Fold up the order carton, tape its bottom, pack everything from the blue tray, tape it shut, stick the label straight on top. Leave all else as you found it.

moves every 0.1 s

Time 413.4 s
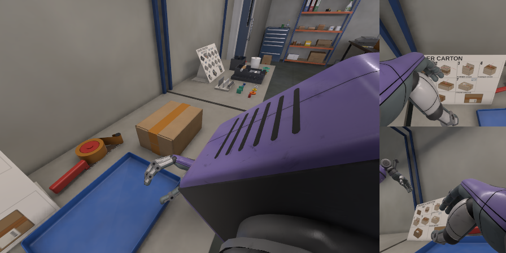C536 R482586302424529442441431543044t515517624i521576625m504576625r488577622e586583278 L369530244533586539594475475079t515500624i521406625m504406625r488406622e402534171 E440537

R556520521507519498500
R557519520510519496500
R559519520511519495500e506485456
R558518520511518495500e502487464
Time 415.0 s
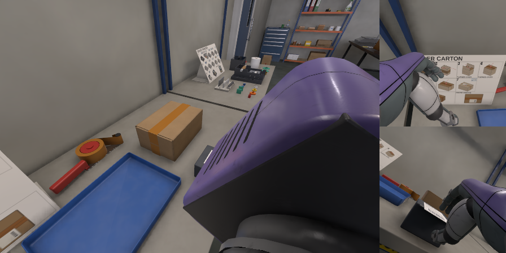C536 R549606328435566538443425533044t515517624i521576625m504576625r488577622e589569237 L368530244533586539594475475079t515500624i521406625m504406625r488406622e403534171 E440537

R491500507
R481500514500499500500
R477501516
R479502513
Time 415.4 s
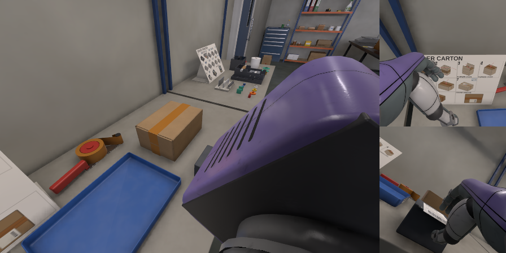C536 R542606334434566537443425532044t515517624i521576625m504576625r488577622e589572241 L368530244533586539594475475079t515500624i521406625m504406625r488406622e403534171 E440537

R488501506
R496500502
R500500500
hold
Rt500503500i500498500m500498500r500497500
Rt500505500i500496500m500496500r500495500
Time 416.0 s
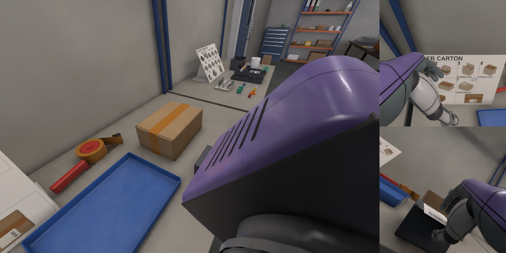C536 R540606335434566537443425532041t515519624i521575625m504575625r488576622e589573242 L368530244533586539594475475079t515500624i521406625m504406625r488406622e403534171 E440537

Rm500496500r500495500
Rt500504500i500496500m500496500r500495500
Rt500503500i500496500m500496500r500495500
Rt500503500m500496500r500495500
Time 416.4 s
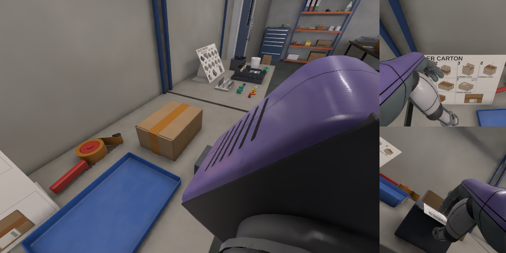C536 R540606335434566537443425532031t515523624i521570625m504570625r488569622e589573242 L368530244533586539594475475079t515500624i521406625m504406625r488406622e403534171 E440537

Rt500503500i500496500m500496500r500495500
Rt500504500i500496500m500496500r500495500
Rt500504500m500496500r500495500
Rt500504500i501496500m500496500r500495500
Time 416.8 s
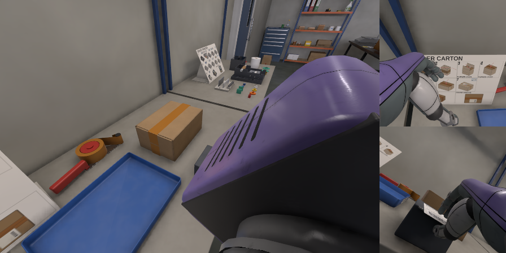C536 R540606335434566537443425532022t516528624i521565625m504565625r488562622e589573242 L368530244533586539594475475079t515500624i521406625m504406625r488406622e403534171 E440537

Rt500504500m500496500r500495500
Rt499504500i500496500m500496500r500495500
Rt499504500i500496500m500496500r500495500
Rt500504500i500496500m499496500r500494500
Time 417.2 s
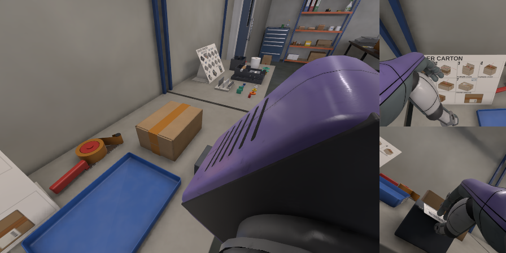C536 R540606335434566537443425532012t515533624i521560625m504560625r488556622e589573242 L368530244533586539594475475079t515500624i521406625m504406625r488406622e403534171 E440537

Rt500504500i500496500m499496500r500494500
Rt500504500i500496500m500496500
Rt500504500i500496500m500495500
Rt500499500i500496500m500495500r500499499
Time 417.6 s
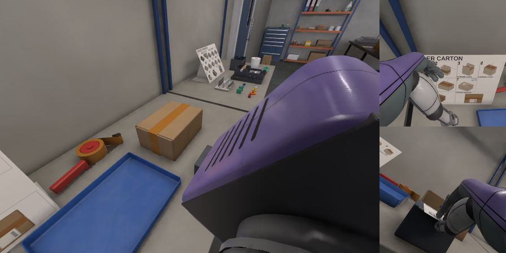C536 R540606335434565537443424532006t515535625i521556625m504556626r488552622e589573242 L368530244533586539594475475079t515500624i521406625m504406625r488406622e403534171 E440537

Ri500496500m500501500
Rt500500499i500495500m500501499
Rt501508498i500498499m500497499
Rt501511497i499498498
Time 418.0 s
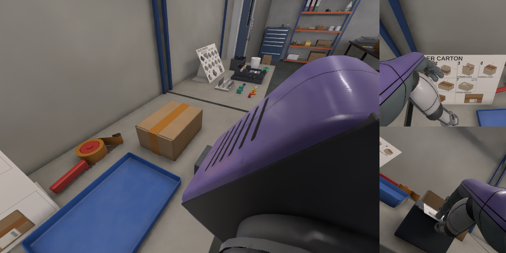C536 R540606335434565537443424532006t515534624i521554626m504555625r488552621e589573242 L368530244533586539594475475079t515500624i521406625m504406625r488406622e403534171 E440537

R501500500i499498498
R504498498t501509498m501496499e504494499
R508495496i500496499r500499499
R511489494i500495498m501495497r500497499
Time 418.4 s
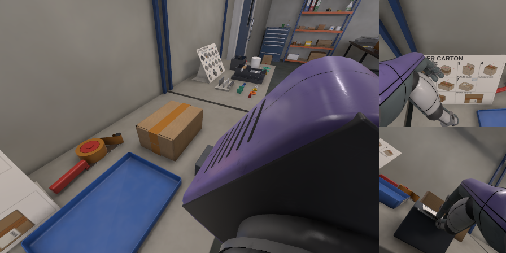C536 R542604334434566537443424532000t515540624i521554625m504555626r487552621e591571241 L369530244533586539594475475079t515500624i521406625m504406625r488406622e403534171 E440537

R512482493t501506498i500493498m500494497
R509476495t501507498i499493498r500499500
R506472497t501508497r500499500
R502467498t501510496i500494497
